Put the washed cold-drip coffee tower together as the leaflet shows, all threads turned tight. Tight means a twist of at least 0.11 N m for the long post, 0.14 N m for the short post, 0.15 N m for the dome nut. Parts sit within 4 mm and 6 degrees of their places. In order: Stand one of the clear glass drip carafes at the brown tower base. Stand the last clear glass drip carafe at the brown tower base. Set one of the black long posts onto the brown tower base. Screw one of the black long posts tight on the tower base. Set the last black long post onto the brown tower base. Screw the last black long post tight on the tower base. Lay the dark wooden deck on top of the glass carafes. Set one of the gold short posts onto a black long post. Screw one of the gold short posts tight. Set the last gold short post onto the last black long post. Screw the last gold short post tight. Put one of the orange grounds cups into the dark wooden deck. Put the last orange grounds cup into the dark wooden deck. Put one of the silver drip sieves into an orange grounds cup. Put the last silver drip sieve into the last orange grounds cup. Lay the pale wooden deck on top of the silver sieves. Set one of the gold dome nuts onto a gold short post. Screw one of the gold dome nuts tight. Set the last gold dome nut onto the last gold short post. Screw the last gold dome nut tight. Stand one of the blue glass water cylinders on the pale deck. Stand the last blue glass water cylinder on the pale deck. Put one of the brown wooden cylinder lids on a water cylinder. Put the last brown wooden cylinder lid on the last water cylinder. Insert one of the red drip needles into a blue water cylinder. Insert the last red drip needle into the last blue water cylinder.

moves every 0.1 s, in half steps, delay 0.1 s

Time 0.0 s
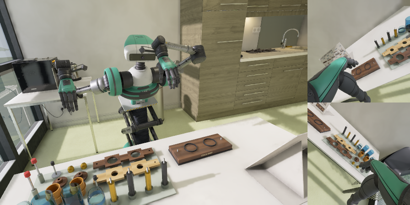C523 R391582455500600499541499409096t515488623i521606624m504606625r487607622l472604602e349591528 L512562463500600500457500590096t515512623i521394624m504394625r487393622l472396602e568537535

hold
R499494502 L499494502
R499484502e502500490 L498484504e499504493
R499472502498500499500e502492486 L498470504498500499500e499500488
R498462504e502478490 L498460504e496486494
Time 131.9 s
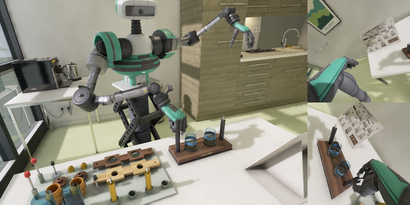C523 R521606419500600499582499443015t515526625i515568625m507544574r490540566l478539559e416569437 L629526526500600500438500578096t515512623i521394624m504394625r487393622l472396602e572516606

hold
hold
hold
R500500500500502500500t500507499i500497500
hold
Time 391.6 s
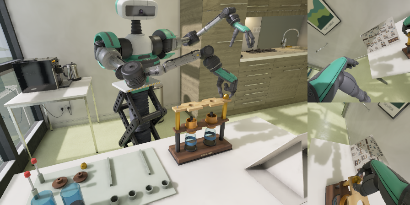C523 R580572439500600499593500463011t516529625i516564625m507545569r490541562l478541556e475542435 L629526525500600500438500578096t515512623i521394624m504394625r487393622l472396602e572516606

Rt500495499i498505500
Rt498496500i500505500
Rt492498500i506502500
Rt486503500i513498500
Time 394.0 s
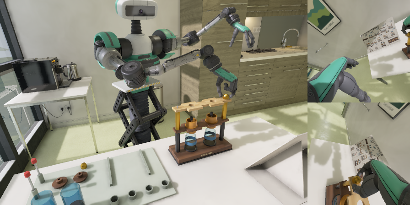C523 R580572439500600499593500463017t516525624i515569625m507545569r490541562l478541556e475542435 L629526526500600500438500578096t515512623i521394624m504394625r487393622l472396602e572516606

Rt485508500i513492500
Rt495510500i506491499
Rt506513499i497487497
Rt513517498i491484495
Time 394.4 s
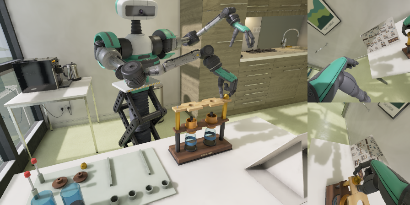C523 R580572439500600499593500463007t499532624i531562625m507545569r490541562l478541556e475542435 L629526526500600500438500578096t515512623i521394624m504394625r487393622l472396602e572516606

Rt516512499
Rt515511498
Rt515512497i494487495
Rt515514496i494486494
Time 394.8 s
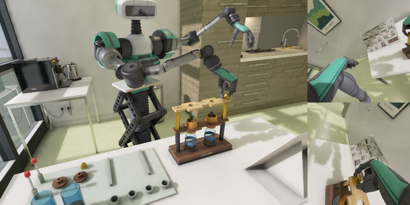C523 R580572439500600499593500463005t503533625i528560625m507545569r490541562l478541556e475542435 L629526526500600500438500578096t515512623i521394624m504394625r487393622l472396602e572516606

Rt514515495i493486493
Rt514517494i493485493
Rt513518493i494484493
Rt511520493i496483494
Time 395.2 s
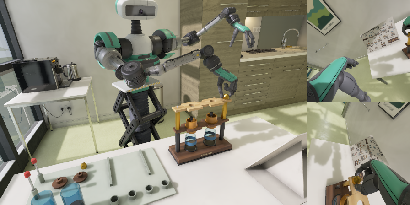C523 R580572439500600499593500463010t510529625i522563625m507545569r490541562l478541556e475542435 L629526526500600500438500578096t515512623i521394624m504394625r487393622l472396602e572516606

hold
Rt501501499i497500500
Rt500498499i499503500
Rt499496500i499504500
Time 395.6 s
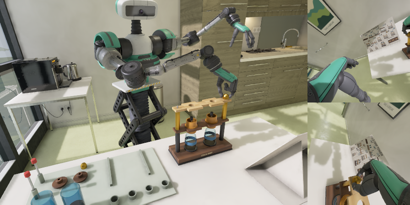C523 R580572439500600499593500463011t518528625i515565625m507545569r490541562l478541556e475542435 L629526526500600500438500578096t515512623i521394624m504394625r487393622l472396602e572516606

Rt496497500i501503500
Rt490499500i507501500
Rt485503500i514497500
Rt484507500i515493500
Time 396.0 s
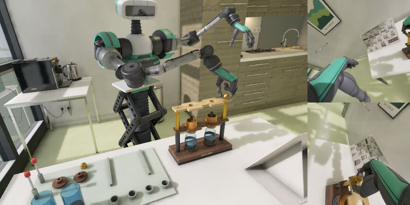C523 R580572439500600499593500463017t514525624i517569625m507545569r490541562l478541556e475542435 L629526526500600500438500578096t515512623i521394624m504394625r487393622l472396602e572516606

Rt491509500i509492499
Rt502512499i500489498
Rt511516498i493485496
Rt513517497i491483494
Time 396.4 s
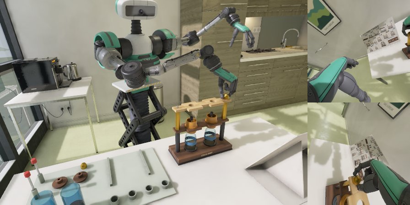C523 R580572439499600499593500463004t500533624i531560625m507545569r490541562l478541556e475542435 L629526526500600500438500578096t515512623i521394624m504394625r487393622l472396602e572516606

Rt515511498i493487495
Ri493487495
Rt516512497i493487494
Rt515514496
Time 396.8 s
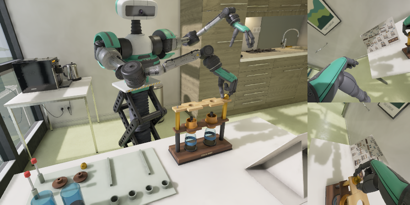C523 R580572439499600499593500463004t503533625i528559625m507545569r490541562l478541556e475542435 L629526526500600500438500578096t515512623i521394624m504394625r487393622l472396602e572516606

Rt515516494i494486493
Ri494485493
Rt512518493
Rt511519493i497483494
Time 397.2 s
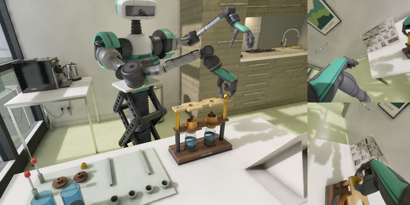C523 R580572439499600499593500463009t511529625i521563625m507545569r490541562l478541556e475542435 L629526525500600500438500578096t515512623i521394624m504394625r487393622l472396602e572516606

hold
Rt502499499i497502500
Rt501496499i498505500
Rt499496500
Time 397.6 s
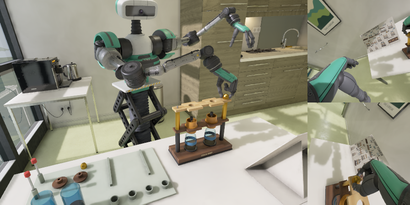C523 R580572439500600499593500463011t517528624i516565625m507545569r490541562l478541556e475542435 L629526525500600500438500578096t515512623i521394624m504394625r487393622l472396602e572516606

Rt494498500i505502500
Rt487501500i511499500
Rt484506500i515494500
Rt488508500i512492500
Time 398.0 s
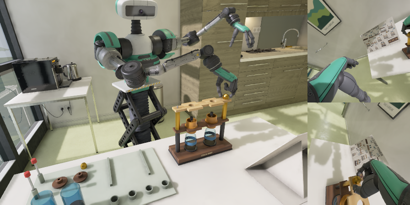C523 R580572439500600499593500463017t511525624i520568625m507545569r490541562l478541556e475542435 L629526526500600500438500578096t515512623i521394624m504394625r487393622l472396602e572516606

Rt497510500i504491499
Rt507514499i495487497
Rt512517497i491483494
Rt515512499i493487496
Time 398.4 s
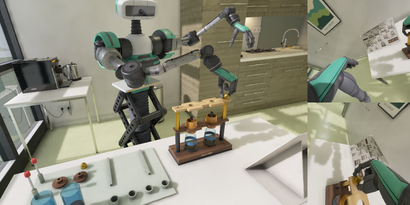C523 R580572439499600499593500463003t501533624i530559624m507545569r490541562l478541556e475542435 L629526526500600500438500578096t515512623i521394624m504394625r487393622l472396602e572516606

Rt515512498
Rt515512497i493487494
Rt514514496i492486494
Rt514515495i492486493
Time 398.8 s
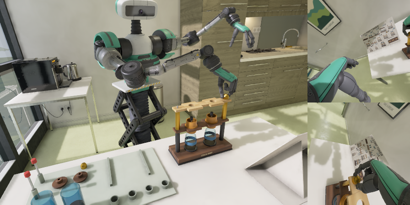C523 R580572439499600499593500463005t505532625i528560625m507545569r490541562l478541556e475542435 L629526526500600500438500578096t515512623i521394624m504394625r487393622l472396602e572516606

Rt514517494
Ri495484493
Rt511520493
hold
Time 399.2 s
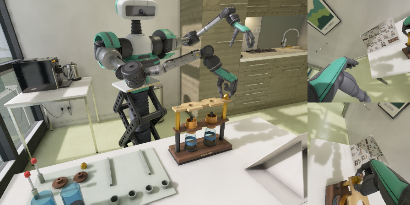C523 R580572439500600499593500463010t512529625i520563625m507545569r490541562l478541556e475542435 L629526526500600500438500578096t515512623i521394624m504394625r487393622l472396602e572516606

Rt502500499i497501500
Rt501497499i498504500
Rt500496499i498505500
Rt496497500i502503500
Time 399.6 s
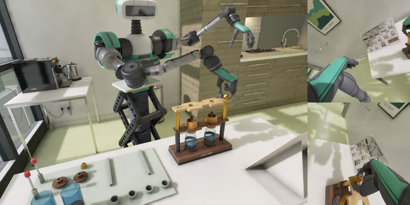C523 R580572439500600499593500463013t517527624i515566625m507545569r490541562l478541556e475542435 L629526526500600500438500578096t515512623i521394624m504394625r487393622l472396602e572516606

Rt490500500i509500500
Rt485504500i515496500
Rt485508500i515493500
Rt492509500i507492499
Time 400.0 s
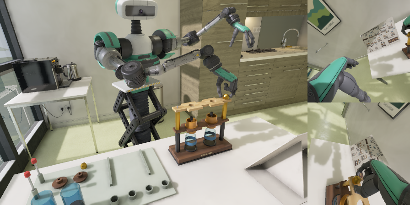C523 R580572439500600499593500463016t508526624i524568625m507545569r490541562l478541556e475542435 L629526526500600500438500578096t515512623i521394624m504394625r487393622l472396602e572516606

Rt503513499i498488497
Rt512516498i492484495
Rt514517497i492484495
Rt515511499i493487496
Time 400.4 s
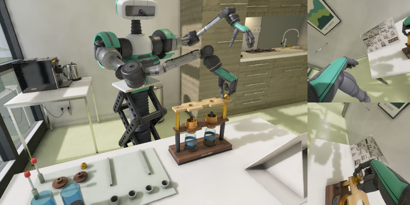C523 R580572439499600499593500463002t501534624i530559624m507545569r490541562l478541556e475542435 L629526526500600500438500578096t515512623i521394624m504394625r487393622l472396602e572516606

Rt515511498i493487495
Rt515512497i492487494
Rt515514495
Rt515516494i493485493
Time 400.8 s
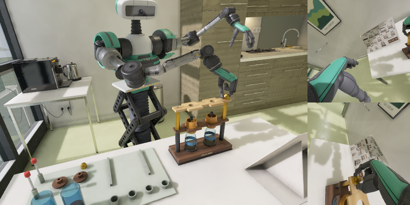C523 R580572439500600499593500463005t504532625i527560625m507545569r490541562l478541556e475542435 L629526526500600500438500578096t515512623i521394624m504394625r487393622l472396602e572516606

Rt515517494
Rt514518494i495484494
hold
Rt511520493
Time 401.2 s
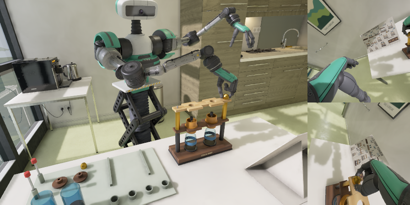C523 R580572439500600499593500463010t510529624i520563625m507545569r490541562l478541556e475542435 L629526525500600500438500578096t515512623i521394624m504394625r487393622l472396602e572516606

Rt506498500i497503500
Rt505496500i497506500
Rt503496500i499505500
Rt494498500i506502500
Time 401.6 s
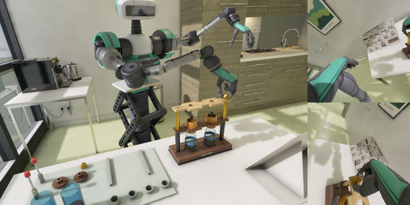C523 R580572439500600499593500463014t516526625i515567625m507545569r490541562l478541556e475542435 L629526526500600500438500578096t515512623i521394624m504394625r487393622l472396602e572516606

Rt487502500i513498500
Rt484507500i515494500
Rt488509499i510492499
Rt499511499i502489498
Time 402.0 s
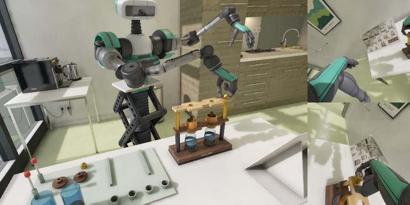C523 R580572439500600499593500463014t504527625i527567625m507545569r490541562l478541556e475542435 L629526526500600500438500578096t515512623i521394624m504394625r487393622l472396602e572516606

Rt509515498i494485496
Rt513517497i491483494
Rt515512499i492487496
Rt515511498
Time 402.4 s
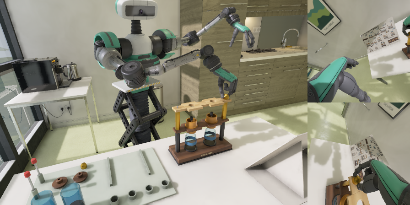C523 R580572439499600499593500463002t501534624i529558625m507545569r490541562l478541556e475542435 L629526526500600500438500578096t515512623i521394624m504394625r487393622l472396602e572516606

Rt516512497i493487494
Rt516513496
Rt516514495i493486493
Rt517515495
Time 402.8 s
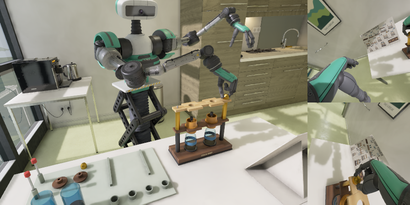C523 R580572439499600499593500463005t503533624i526560625m507545569r490541562l478541556e475542435 L629526526500600500438500578096t515512623i521394624m504394625r487393622l472396602e572516606

Rt517516495i494485494
Rt517518494
Ri497484494
Rt510516495i499486495
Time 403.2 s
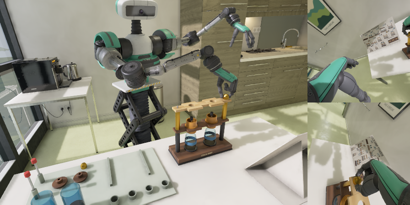C523 R581572440500600500593500464009t507529624i519562625m507545569r490541562l478541556e475542436 L629526526500600500438500578096t515512623i521394624m504394625r487393622l472396602e572516606

Rt510507498i498496498
Rt510497500i497505500
Rt509496500i497506500
hold
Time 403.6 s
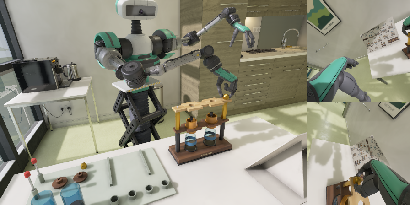C523 R581572440500600500593500464012t514528624i516565625m507545569r490541562l478541556e475542436 L629526526500600500438500578096t515512623i521394624m504394625r487393622l472396602e572516606

Rt499498500
Ri500501500
Rt499500500
Rm500500501
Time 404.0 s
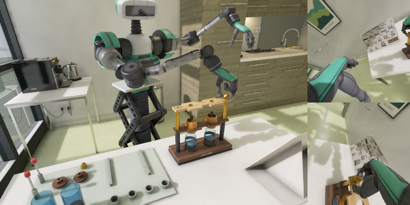C523 R580572439500600499593500463018t516524624i515569625m507545569r490541562l478541556e475542435 L629526525500600500438500578096t515512623i521394624m504394625r487393622l472396602e572516606

Rt499500500m500499504r500500502l500500502
hold
R500500500500502500500t499497500i500502500m500499504
R500500500500510500500r500500502l500500501
R498500499498516499500i500502500
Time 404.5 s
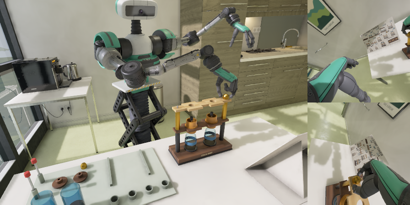C523 R580572439500600499593500463018t515524624i515570625m507543573r490541564l478540557e475542435 L629526526500600500438500578096t515512623i521394624m504394625r487393622l472396602e572516606

R497500501499522497500r500499501
R499500502501524498500r500499501l500499501
R499500502500520500500
R500500500500514500500l501499501
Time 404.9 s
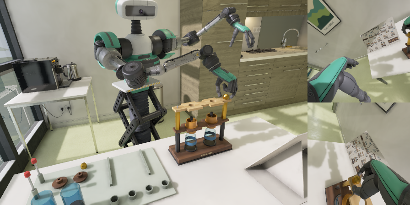C523 R580572439501600499586499449021t515521624i515572625m507543574r490541565l478540558e476543436 L629526526500600500438500578096t515512623i521394624m504394625r487393622l472396602e572516606

hold
hold
hold
Rt500505500i500495500
R500498500500502500500t500510500i500489500
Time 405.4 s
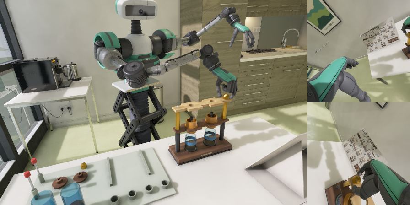C523 R580572439501600499583499444021t515521624i515572625m507543574r490540566l479539559e477542437 L629526526500600500438500578096t515512623i521394624m504394625r487393622l472396602e572516606

R500498500500504500500t500510500i500489500
R500500500500504500500t500509501i500495500
R500500500499504502500t502513496i503485495m500500499r500500499l500500499
R500500500499506502500t504529488i506470486m500500497r500500497l500500497
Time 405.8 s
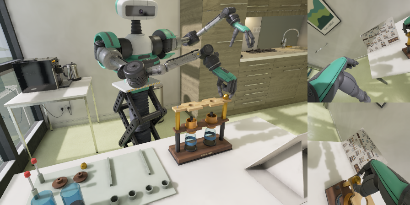C523 R580572439501600499581499442012t515528625i515566626m507543574r490540566l479539559e477542437 L629526526500600500438500578096t515512623i521394624m504394625r487393622l472396602e572516606

R500500500500508500500t506540478i509459476
R499498502501512498500i508461478m500500497r500500497
R497496501500514500500t506543478i508460477m500500497r500500497l501501498
R497496501500516500500t507542478m500500497l501501498
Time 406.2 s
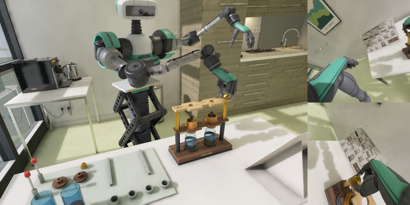C523 R580573439501600499577499437009t514529624i515563625m507543571r490540563l479539556e478542438 L629526525500600500438500578096t515512623i521394624m504394625r487393622l472396602e572516606

R500496500500518500500i508459477m500500497r500500497l501501498
R500496500499516502500m500500497r500500497l500500498
R497496501499516502500e509486504
R498496499500516500500t511542478m500500497r500501497l500500498
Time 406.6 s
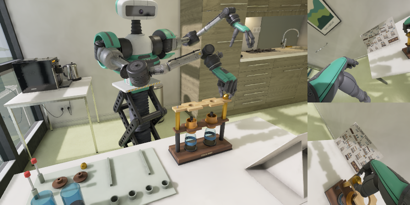C523 R580573439500600499569499428009t511530623i516563625m507544568r491540560l479540554e480542440 L629526526500600500438500578096t515512623i521394624m504394625r487393622l472396602e572516606

R498496499500512500500e508486502
R498496499500508500500m500500497l500501498
R498496499502506501500m500501498r499501499
R498496499501506503500
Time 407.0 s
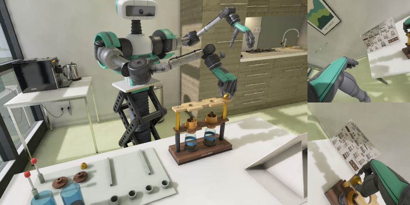C523 R581573439501600498563498422008t510530623i517563625m507544564r491541557l479541552e481540440 L629526526500600500438500578096t515512623i521394624m504394625r487393622l472396602e572516606

R498498499500500500500
Rt514542478r500502499l500501500
R498498499
hold
